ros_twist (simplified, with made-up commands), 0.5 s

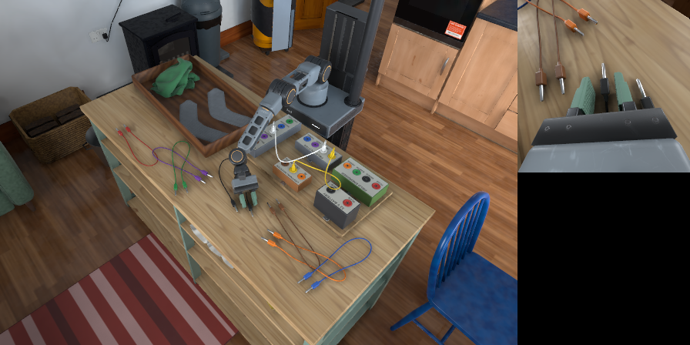R 754 234 23, 43 75 -49, 87 -49 1, 34. Base. Camera 1367 851 1171, -49 -46 -74, -69 72 1

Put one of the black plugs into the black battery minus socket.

twist: {linear: {x: 0.000, y: 0.000, z: 0.000}, angular: {x: -0.01, y: 0.01, z: 0.00}}
gripper: {position: 0.000}
cmd_vel: {linear: {x: 0.000, y: 0.000}, angular: {z: 0.000}}
